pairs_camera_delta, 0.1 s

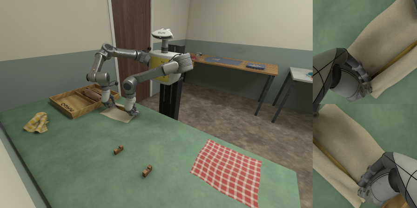R -337 -3 1102, 19 37 91, -28 91 -31, 0, tips 18 44 133, 25 60 135, 6 60 135, -12 60 131. L -158 49 1019, 34 41 85, 44 -86 24, 1, tips 17 -42 134, 24 -60 135, 6 -59 135, -11 -59 132. Base. Camera 1410, 3 -87 -50

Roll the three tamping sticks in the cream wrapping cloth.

R: position x=+0 y=+0 z=+0 grip=+7 thumb thumb_x=-1 thumb_y=-6 thumb_z=+1 index index_x=+0 index_y=+0 index_z=-1 middle middle_x=+0 middle_y=+2 middle_z=+1 ring ring_x=+0 ring_y=+2 ring_z=+0 | L: position x=+0 y=+0 z=+0 grip=+5 thumb thumb_x=-1 thumb_y=+3 thumb_z=+0 index index_x=+1 index_y=-2 index_z=+0 middle middle_x=+0 middle_y=-3 middle_z=+1 ring ring_x=+0 ring_y=-2 ring_z=+0 | base forward=+0 left=+0 turn_left=+0.0
